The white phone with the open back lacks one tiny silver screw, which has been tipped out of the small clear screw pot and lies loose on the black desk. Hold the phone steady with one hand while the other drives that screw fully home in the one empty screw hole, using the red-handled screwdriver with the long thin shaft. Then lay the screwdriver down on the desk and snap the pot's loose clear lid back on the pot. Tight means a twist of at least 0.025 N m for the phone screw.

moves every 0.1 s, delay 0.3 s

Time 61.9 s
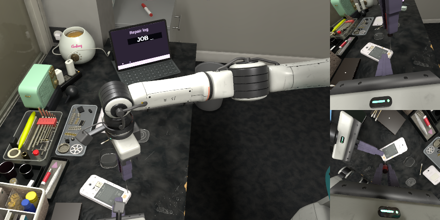C545 R473673368499600500458500591017e546609388 L468696360486558580599500516000e545644278

R500507501499545499500
R500507501500543499500
R500507501500527499500
R500507501500510500500
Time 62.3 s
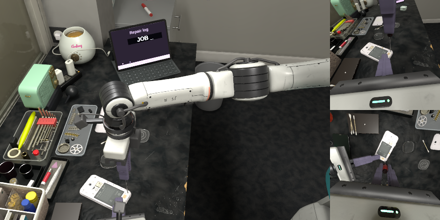C545 R473674368499600500520501598017e546609388 L468696360486558580599500516000e545643278

hold
hold
R500505501500504499500
R500503500500510499500
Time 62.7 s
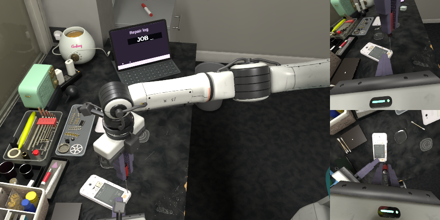C545 R473674368498600500557501582017e546610388 L468696360486558580599500516000e545644278

R500502500500523499500
R500502501500536500500
R500502501499545500500
R500502501499549500500
